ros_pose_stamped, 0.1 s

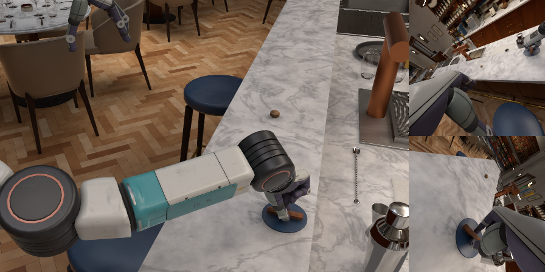R 675 -431 20, 19 -19 -96, 71 70 0, 0, tips 14 38 123, 15 67 123, 6 35 79, -8 30 70, -17 31 61. L 448 -61 285, 0 0 -100, -100 0 0, 93, tips 15 10 122, 21 -103 119, 4 -105 123, -13 -106 119, -28 -101 98. Camera 262 -874 572, 39 74 -54, 89 -46 0
right_pose: {position: {x: 0.6755, y: -0.4307, z: 0.0199}, orientation: {x: 0.381, y: 0.914, z: -0.051, w: 0.128}}
right_gripper: {position: 0.0000}
right_thumb: {thumb_x: 0.0139, thumb_y: 0.0385, thumb_z: 0.1226}
right_index: {index_x: 0.0153, index_y: 0.0667, index_z: 0.1225}
right_middle: {middle_x: 0.0061, middle_y: 0.0346, middle_z: 0.0794}
right_ring: {ring_x: -0.0084, ring_y: 0.0299, ring_z: 0.0704}
right_little: {little_x: -0.0174, little_y: 0.0312, little_z: 0.0614}
left_pose: {position: {x: 0.4478, y: -0.0610, z: 0.2852}, orientation: {x: 0.708, y: -0.707, z: 0.000, w: 0.000}}
left_gripper: {position: 0.0931}
left_thumb: {thumb_x: 0.0150, thumb_y: 0.0097, thumb_z: 0.1220}
left_index: {index_x: 0.0213, index_y: -0.1034, index_z: 0.1191}
left_middle: {middle_x: 0.0040, middle_y: -0.1049, middle_z: 0.1229}
left_ring: {ring_x: -0.0126, ring_y: -0.1056, ring_z: 0.1194}
left_little: {little_x: -0.0284, little_y: -0.1015, little_z: 0.0984}

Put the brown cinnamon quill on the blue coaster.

right_pose: {position: {x: 0.6751, y: -0.4307, z: 0.0196}, orientation: {x: 0.381, y: 0.915, z: -0.051, w: 0.127}}
right_thumb: {thumb_x: 0.0139, thumb_y: 0.0379, thumb_z: 0.1227}
right_index: {index_x: 0.0153, index_y: 0.0687, index_z: 0.1225}
right_middle: {middle_x: 0.0061, middle_y: 0.0345, middle_z: 0.0780}
right_ring: {ring_x: -0.0084, ring_y: 0.0299, ring_z: 0.0714}
right_little: {little_x: -0.0172, little_y: 0.0312, little_z: 0.0630}
left_pose: {position: {x: 0.4476, y: -0.0608, z: 0.2853}, orientation: {x: 0.708, y: -0.707, z: 0.000, w: 0.000}}
